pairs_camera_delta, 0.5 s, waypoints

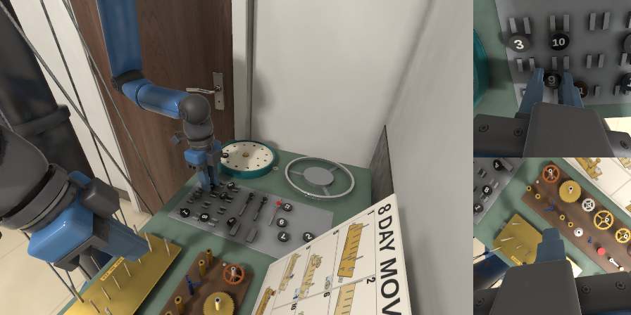R -142 127 331, 42 62 66, 43 50 -75, 0. L -77 75 688, 11 87 49, -62 44 -65, 24. Base. Camera 477, -2 -83 -56

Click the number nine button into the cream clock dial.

L: position x=+33 y=-68 z=+21 rotation rx=+0.5 ry=+0.1 rz=+0.4 grip=-24 | base forward=+0 left=+0 turn_left=+0.0
